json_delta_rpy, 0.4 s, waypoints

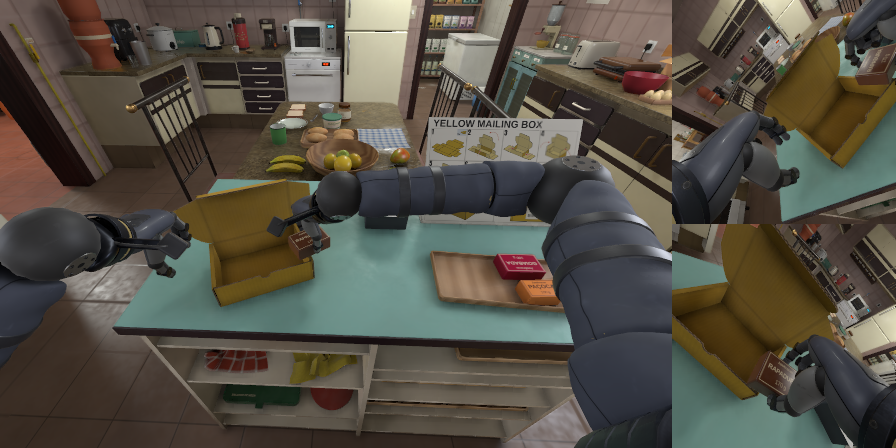R 583 -117 113, 12 -6 -99, 96 24 10, 34, tips 15 13 125, 15 79 125, 6 45 63, -10 43 56, -22 42 51. L 549 134 173, 23 2 -97, -93 30 -21, 45, tips 15 -17 125, 23 -76 126, 6 -77 126, -10 -41 66, -21 -39 60. Base. Head -19 40. Camera 131 -27 535, 73 -25 -64, -32 -95 0

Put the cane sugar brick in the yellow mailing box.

{"right": {"position": {"x": 21.1, "y": 65.8, "z": 2.4}, "rotation": {"roll": 0.0, "pitch": -0.3, "yaw": -10.7}, "grip": 0.19, "thumb": {"thumb_x": 0.6, "thumb_y": 12.5, "thumb_z": -1.2}, "index": {"index_x": 0.9, "index_y": -11.7, "index_z": -1.6}, "middle": {"middle_x": 0.0, "middle_y": -0.5, "middle_z": 0.3}, "ring": {"ring_x": -0.2, "ring_y": -0.6, "ring_z": 0.1}, "little": {"little_x": 0.8, "little_y": -0.8, "little_z": -0.2}}, "left": {"position": {"x": -0.2, "y": 0.2, "z": 0.0}, "rotation": {"roll": -0.1, "pitch": 0.0, "yaw": 0.0}, "thumb": {"thumb_x": -0.2, "thumb_y": 0.5, "thumb_z": 0.2}, "index": {"index_x": 0.1, "index_y": -0.2, "index_z": 0.0}, "middle": {"middle_x": 0.0, "middle_y": -0.2, "middle_z": 0.0}, "ring": {"ring_x": -0.2, "ring_y": 0.2, "ring_z": -0.5}, "little": {"little_x": -0.1, "little_y": 0.0, "little_z": -0.4}}, "base": {"forward": 0.1, "left": 0.0, "turn_left": 0.0}}
